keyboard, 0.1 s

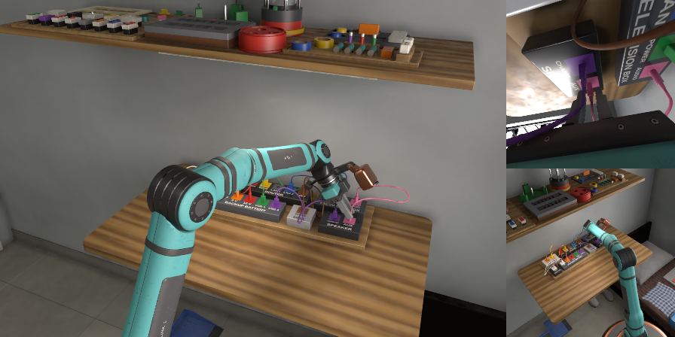R 314 788 1151, 54 81 -21, 36 0 93, 18. Base. Camera 864, 0 48 88, 100 -1 0

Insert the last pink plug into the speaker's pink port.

> a2 r6 w1 z6
